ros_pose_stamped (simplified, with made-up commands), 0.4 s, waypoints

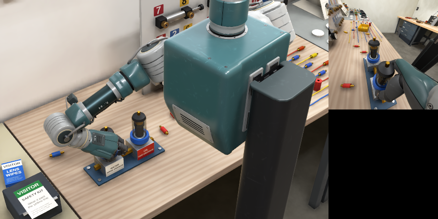R 421 40 80, 31 -32 -89, -71 -70 1, 52, tips 14 13 124, 24 79 126, 6 80 126, -10 41 56, -22 41 51. Base. Camera -480 708 1136, 55 -55 -63, -71 -71 1
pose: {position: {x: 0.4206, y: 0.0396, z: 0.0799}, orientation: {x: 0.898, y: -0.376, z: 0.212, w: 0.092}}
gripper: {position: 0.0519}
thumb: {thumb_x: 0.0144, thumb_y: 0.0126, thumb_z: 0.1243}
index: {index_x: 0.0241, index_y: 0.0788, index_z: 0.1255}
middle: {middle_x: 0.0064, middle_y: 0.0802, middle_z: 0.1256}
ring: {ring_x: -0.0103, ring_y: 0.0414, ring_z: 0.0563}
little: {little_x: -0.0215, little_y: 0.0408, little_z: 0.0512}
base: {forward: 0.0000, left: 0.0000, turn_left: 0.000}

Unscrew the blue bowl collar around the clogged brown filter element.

pose: {position: {x: 0.4190, y: 0.0373, z: 0.0838}, orientation: {x: 0.972, y: 0.055, z: 0.230, w: -0.013}}
gripper: {position: 0.0363}
thumb: {thumb_x: 0.0162, thumb_y: 0.0409, thumb_z: 0.1188}
index: {index_x: 0.0221, index_y: 0.0633, index_z: 0.1225}
middle: {middle_x: 0.0061, middle_y: 0.0638, middle_z: 0.1217}
ring: {ring_x: -0.0106, ring_y: 0.0423, ring_z: 0.0558}
little: {little_x: -0.0214, little_y: 0.0416, little_z: 0.0514}
